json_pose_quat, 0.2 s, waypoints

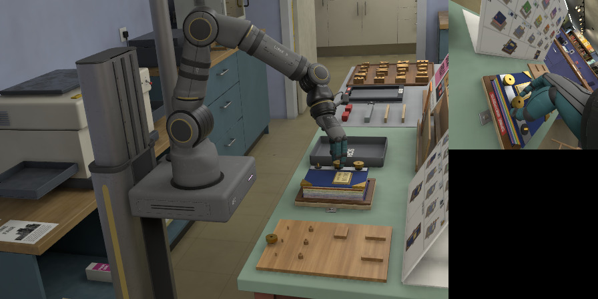R 447 -4 74, 0 1 -100, 50 -87 -1, 18, tips 13 18 105, 13 61 106, 5 36 62. Base. Camera 635 -1274 588, -34 88 -34, 94 32 -10
{"arm": {"position": [0.447, -0.004, 0.074], "rotation": [0.004, -0.966, -0.258, -0.002], "gripper": 0.018, "thumb": [0.013, 0.018, 0.105], "index": [0.013, 0.061, 0.106], "middle": [0.005, 0.036, 0.062]}, "base": [0.000, 0.000, 0.000]}

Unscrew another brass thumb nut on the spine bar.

{"arm": {"position": [0.446, -0.004, 0.073], "rotation": [0.001, -0.998, 0.057, 0.000], "gripper": 0.017, "index": [0.013, 0.060, 0.106]}}
